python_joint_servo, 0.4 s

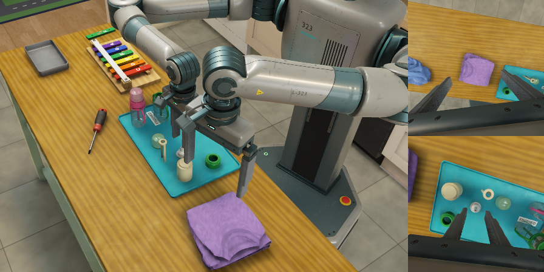R joints 87 45 -87 122 88 -92 -93, 506 -204 76, 0 -1 -100, -18 -98 1, 46. L joints 113 12 -98 62 112 -98 51, 703 58 303, 0 0 -100, 0 -100 0, 128. Torso joints 564. Camera 1188 387 1002, -56 -42 -71, -63 77 4
right.servo_j([1.523, 0.791, -1.525, 2.136, 1.544, -1.607, -1.617])
right.gripper.move(0.046)
left.servo_j([1.979, 0.206, -1.713, 1.090, 1.948, -1.706, 0.882])
left.gripper.move(0.128)
torso.move(0.564)

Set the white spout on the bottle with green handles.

right.servo_j([1.510, 0.792, -1.530, 2.137, 1.526, -1.595, -1.618])
left.servo_j([1.979, 0.206, -1.713, 1.089, 1.948, -1.706, 0.882])
